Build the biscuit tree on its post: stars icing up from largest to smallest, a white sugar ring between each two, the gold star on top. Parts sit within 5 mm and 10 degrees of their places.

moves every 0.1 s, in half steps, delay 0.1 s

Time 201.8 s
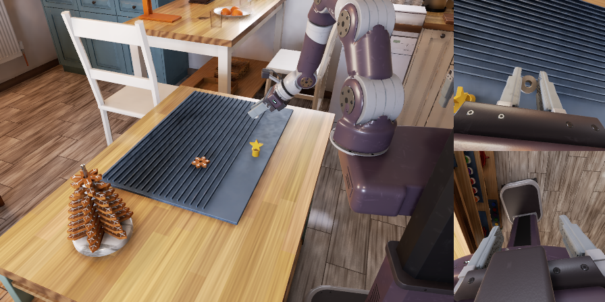C536 R658604449500600499599500486094e671501399 L519642505433571521529499596027e563535469

L425460410498478502500
L425460412498480502500
L427462412500480502500
L427462412500478502500
L427462410500478500500
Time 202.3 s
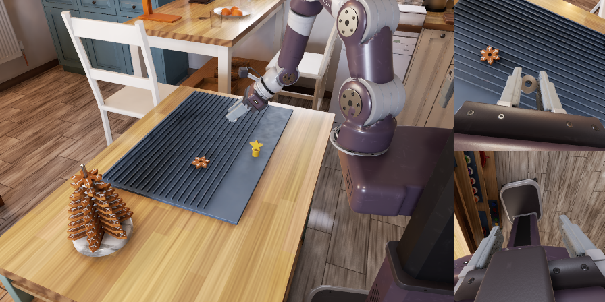C536 R658604449500600499599500486094e671501399 L499633483430571508511500599027e551526456

L427460412498478500500
L427460412498478502500
L427460412500478502500
L427460412500480502500
L429460412498480502500
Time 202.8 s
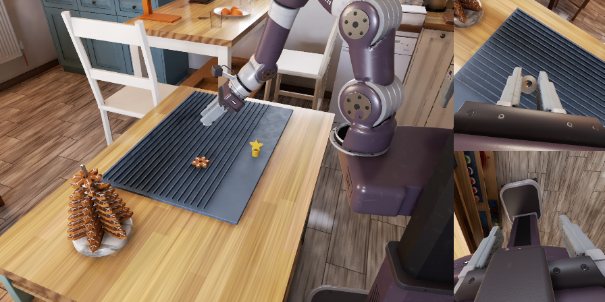C536 R658604449500600499599500486094e671501399 L480623461430571495493499600027e543519442

L429462412498480502500
L429462412500478500500
L429460412500478500500
L427460412498480502500
L429464412498480502500
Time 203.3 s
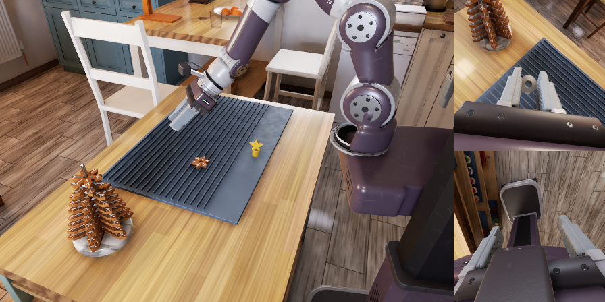C536 R658604449500600499599500486094e671501399 L461614439432571483475500597027e536516430

L427466412500480502500
L427470412500480502500
L427476412500480500500
L427482412500480500500
L427486410498482502500
